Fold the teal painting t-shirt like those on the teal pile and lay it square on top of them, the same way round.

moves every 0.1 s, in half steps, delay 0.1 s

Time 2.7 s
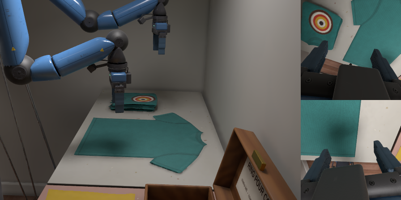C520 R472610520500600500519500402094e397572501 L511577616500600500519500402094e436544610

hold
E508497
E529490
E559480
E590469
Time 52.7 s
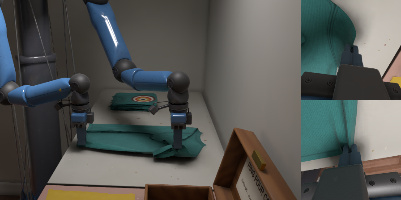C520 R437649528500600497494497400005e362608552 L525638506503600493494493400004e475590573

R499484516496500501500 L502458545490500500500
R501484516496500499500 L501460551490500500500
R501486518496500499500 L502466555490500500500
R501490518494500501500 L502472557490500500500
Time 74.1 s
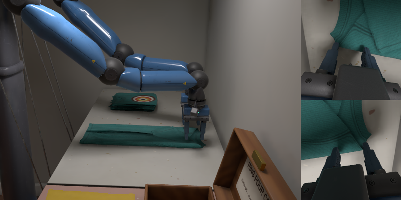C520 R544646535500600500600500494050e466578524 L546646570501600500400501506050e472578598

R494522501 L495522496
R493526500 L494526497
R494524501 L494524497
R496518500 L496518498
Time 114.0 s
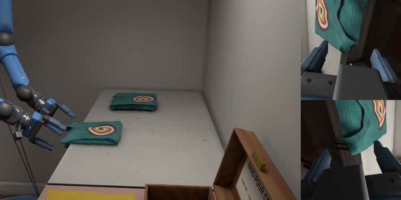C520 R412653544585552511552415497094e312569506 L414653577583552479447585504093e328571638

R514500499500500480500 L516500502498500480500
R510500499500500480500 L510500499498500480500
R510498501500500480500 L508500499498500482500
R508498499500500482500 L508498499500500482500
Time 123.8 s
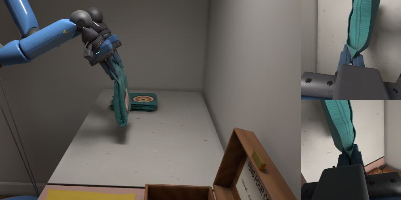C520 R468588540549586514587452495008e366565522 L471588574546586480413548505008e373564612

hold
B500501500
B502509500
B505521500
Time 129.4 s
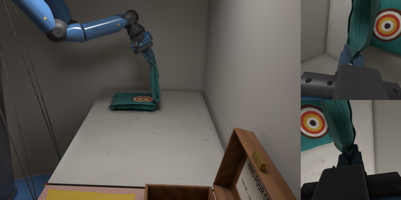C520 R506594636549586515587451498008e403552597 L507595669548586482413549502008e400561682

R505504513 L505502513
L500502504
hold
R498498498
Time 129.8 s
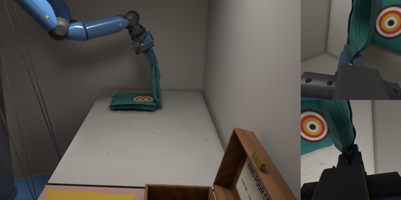C520 R507595638549586515587451498008e404551598 L508595671549585482413550502008e401561683

L498498498
hold
hold
L498498500
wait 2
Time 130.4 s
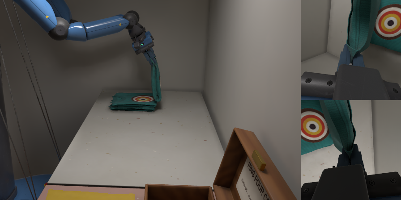C520 R507595638549586515587451498008e404551598 L507595671549585482413550502008e400561683

L500498498
hold
hold
hold
hold
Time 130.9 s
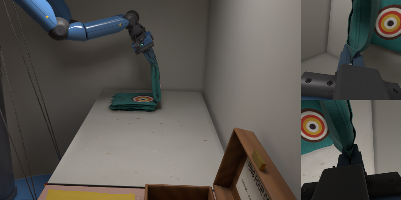C520 R507595637549586515587451498008e404551598 L507595671549585482413550502008e401561683

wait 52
R494508495500498498500 L494508497
R489518493500498496500 L489518493500498498500
R485522490501500494500 L485522490500498496500
R481522492501500494500 L481522492499500494500
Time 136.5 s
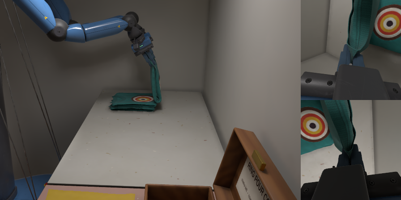C520 R505598636551585516586449498008e401554596 L506598670550585482414551502008e397562682

R476522495499500492500 L476522495499500492500
R472522497499500492500 L472522497501500492500
R468522501501500490500 L468520501501500490500
R466522502501500488500 L466520502499500488500
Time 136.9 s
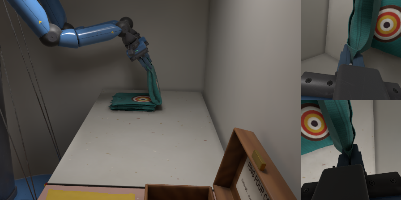C520 R500603635556581516583444499008e392560594 L501603669555582482417556502008e388567682

R464522502499500488500 L464522502499500488500
R464522502499500488500 L463524504499500488500
R464526502499500488500 L463526504499500488500
R464528502499500488500 L466528502500500486500
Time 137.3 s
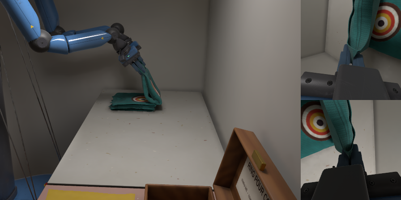C520 R492608636563576516577436499008e382565591 L493608670562576482423563502008e375570683

R466530500500500486500 L466530500500500486500
R468532501502500486500 L466530498500500486500
R468532499502500486500 L468530499500500484500
R468534499500500484500 L468532499500500484500
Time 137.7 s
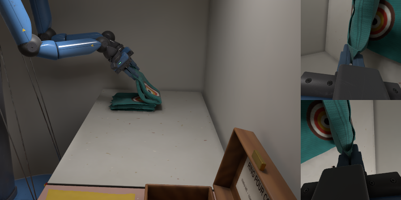C520 R485615636571569516570429498008e372569588 L485615670570569481430571502008e363572683

R468534499500500484500 L468534499500500486500
R470532499500500486500 L470534501500498486500
R470532501500500486500 L470532501500500484500
R472532499500500484500 L472532499500500484500
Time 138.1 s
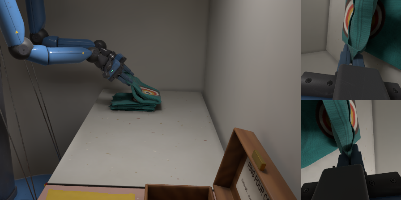C520 R478623636578561515562421499008e365571585 L478622670577561481438579501008e353572684

R474532499500500486500 L474532499500500486500
R476532499500500486500 L476530499499500488500
R476532499499500488500 L478530500499500488500
R480530500501500488500 L478530500499500488500
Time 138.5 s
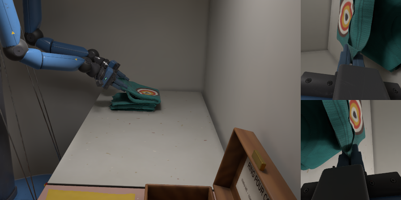C520 R472630636584552515553415499008e361571584 L473629670583553481447585501008e348572684

R484526500501500488500 L480528500501500488500
R484526500499500490500 L484524498501500490500
R486522498499500492500 L488520497499500490500
R488518499501500492500 L488518499499500492500
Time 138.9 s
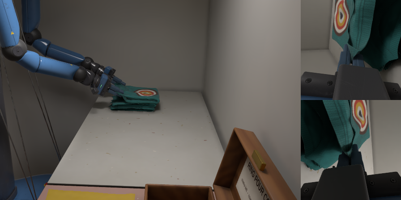C520 R468636636588546515547411499008e361571584 L469635670587546481453588501008e347572684

R494510501 L492512503
R498502502500500498500 L498504502500500498500
hold
hold
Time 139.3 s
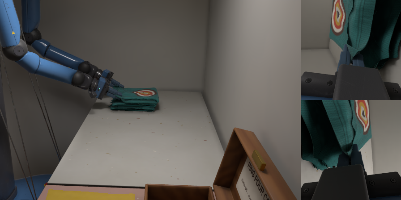C520 R467638637589543515543410499008e361571585 L467638670588543481456590500008e347572684

hold
L500496500
hold
hold
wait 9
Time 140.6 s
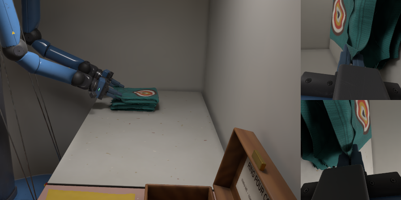C520 R467638636589543515543410499008e361571585 L467638670588543481456590500008e347572684

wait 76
R498502500500500500500 L498502500500500502500
R496506500500500502500 L496506500502500504500
R494508499499500506500 L494508499502500504500
R492510501501500508500 L492510499499500506500
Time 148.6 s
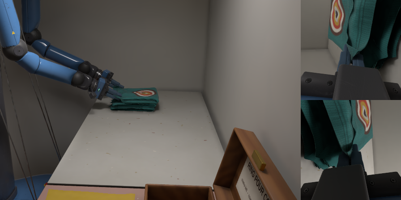C520 R466639636588545515546411499008e361571585 L467639670587545481454589501008e347572684

R492512501501500506500 L492512501499500506500
R492512501499500506500 L492510501499500506500
R492510499499500506500 L494510499501502506500
R494508499500500504500 L494508501501500506500
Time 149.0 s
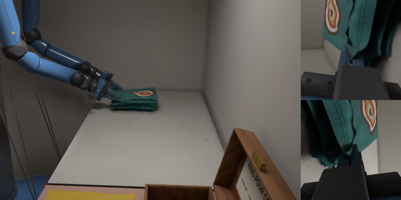C520 R465642637586549515550413499008e361571585 L465642670585550481450586501008e347572684

R494508499500500504500
L498502500
hold
hold
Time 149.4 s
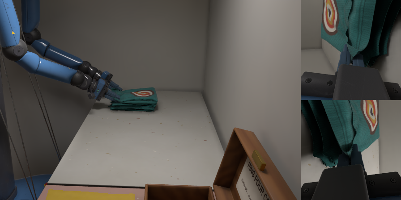C520 R464642637585550515551414499008e361571585 L465642670584551481448586501008e346572684

hold
hold
hold
L500500502
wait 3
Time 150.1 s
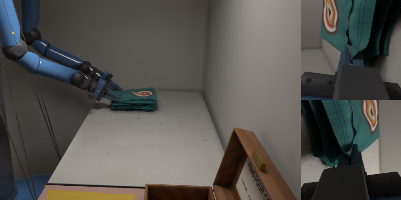C520 R464642637585550515551414499008e361571585 L465642670584551481448586501008e346572684

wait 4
R498498500 L500496500
R498492500500500502512 L500492500500500500512
R502488498500500500500 L502490500
R506488499500500500524 L506488501500500500524
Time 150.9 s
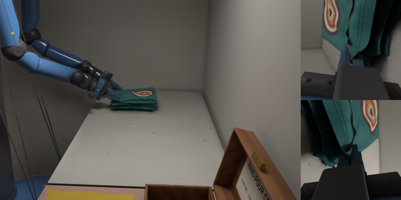C520 R464641637585551515551414499008e361571584 L465641670584551481448586501008e346572684

R506488501 L508486501
R506488501 L508488501
R504492500 L504494500
R500498500 L500496500
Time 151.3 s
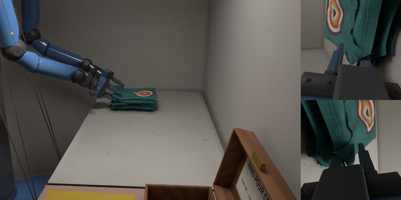C520 R465639637585551515552414499032e360571584 L466639670584551481448586501032e346572684

R492500501 L490498499
R482500500500500502500 L480500500500500502500
R478498500 L478498500
R476498499502500502500 L478498502500500502500
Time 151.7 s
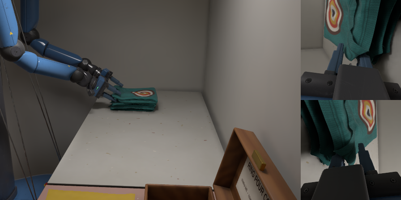C520 R462639637584552515552415499032e358572582 L463639670583552481447585501032e343571684

R478498502502500502500 L478500502500500504500
R478500502500500502500 L478500502
R478500502500500504500 L478498500500500502500
R476500501500500504500 L474500501500500504500
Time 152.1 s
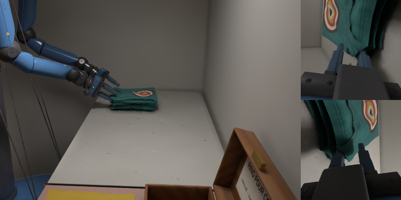C520 R457639637583554515554416499032e355572580 L458638671582554481445584501032e338571684

R474498501500500504500 L474498501500500504500
R474498501500500504500 L474498501500500504500
R474498501502500504500 L476496501502502504500
R476496499499500506500 L476496499501500506500
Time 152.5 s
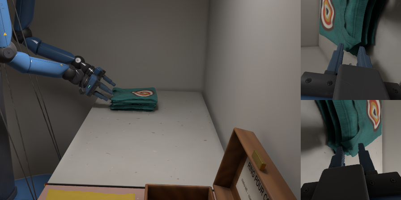C520 R451638637581556515557418499032e352572577 L452638671580557481443582502032e333569684

R482486502499500508500 L482486500499500508500
R486474500501500512500 L486476500499500512500
R488470501500500514500 L488470501500500514500
R488470501500500514500 L488468499500500514500
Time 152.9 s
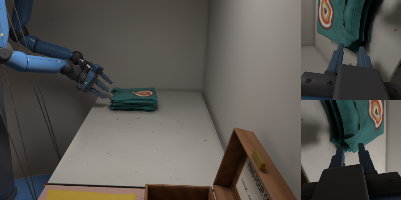C520 R448634638576563515564423499032e349572575 L448633671575563481436577501032e329568684

R488470501500500514500 L488468501500500514500
R488470501500500514500 L488470501500500514500
R488468501500500514500 L488470501500500514500
R488470501500500514500 L488472501500500514500
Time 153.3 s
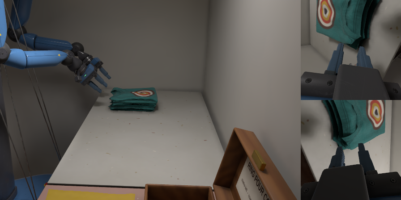C520 R445627638569571516572430498032e348572573 L446626671568571481428569502032e328568684

R492482501 L492482501
L498494500
hold
R502500500
hold
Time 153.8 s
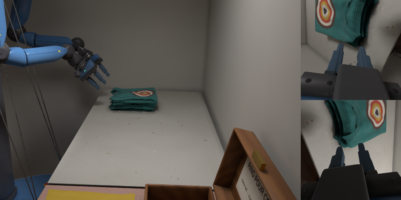C520 R444625638566573516574433498032e348572573 L445624671565574482425567502032e327568684

hold
R496486500500500502540 L496486500500500502540
R492472499500500504540 L492472501500500504540
R486462500500500504540 L488460501500500504540
R484454500500500504540 L486454500500500504540
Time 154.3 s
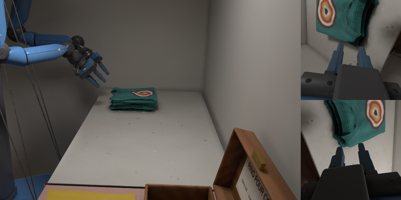C520 R443621638565574516575434498033e347572573 L444620672564575482424565502032e326567684

R484448500500500504540 L484448500500500504540
R484448502499500506539 L482446502499500506540
R484450502 L484448502499500506533
R484452502500500504500 L486452500
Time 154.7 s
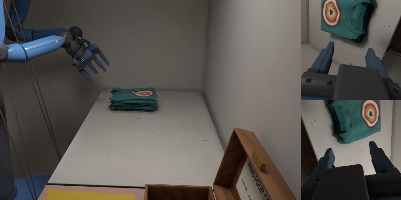C520 R439611638563576515577437498083e347572572 L440610672561577481422563501076e324566684

R486460500500500504500 L488460501502500504500
R492468501500500504500 L490470501
R496482502 L496482500
hold
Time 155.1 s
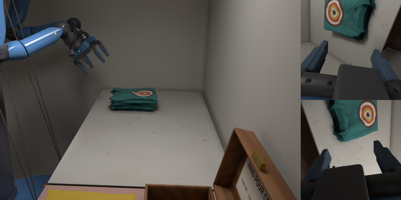C520 R436601638560578515579439499094e347572573 L437601672559579482420560502094e323566684

hold
hold
hold
hold
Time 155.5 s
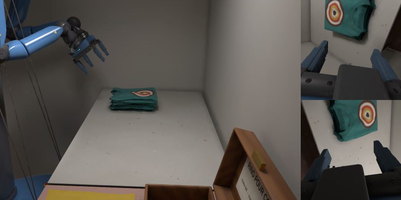C520 R436601639560578515579439499094e347572573 L437600672559579482420560502094e323566684

hold
hold
hold
hold
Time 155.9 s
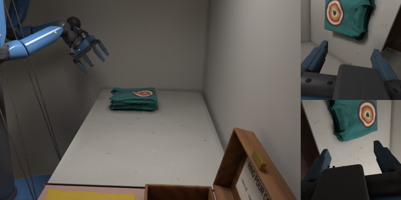C520 R436601639560578515579439499094e347572573 L437600672559579482420560502094e323566684

done
